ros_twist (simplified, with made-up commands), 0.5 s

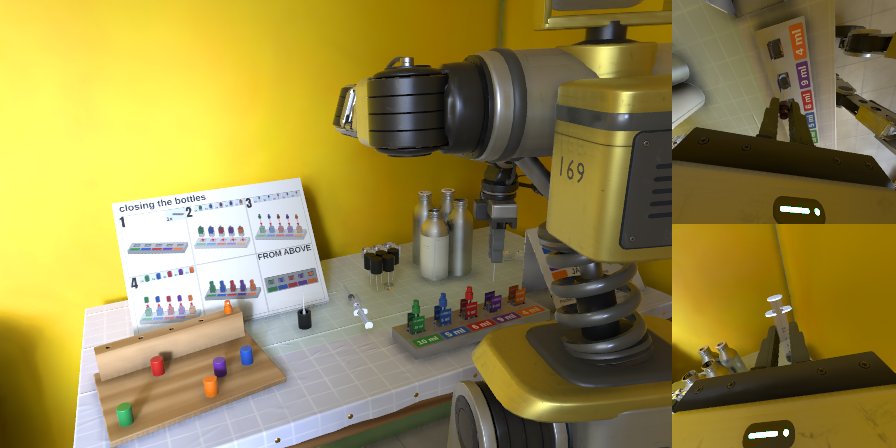R 539 -291 1045, 100 0 -2, 0 -100 0, 15. L 387 -40 896, 0 0 -100, -98 18 0, 15. Base. Camera -532 367 1293, 94 -9 -31, -11 -99 -4

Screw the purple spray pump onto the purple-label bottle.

right_twist: {linear: {x: 0.000, y: 0.000, z: 0.000}, angular: {x: 0.00, y: 0.00, z: 0.00}}
right_gripper: {position: 0.000}
left_twist: {linear: {x: 0.000, y: -0.002, z: -0.026}, angular: {x: 0.00, y: 0.00, z: 0.00}}
left_gripper: {position: 0.008}
cmd_vel: {linear: {x: 0.000, y: 0.000}, angular: {z: 0.000}}
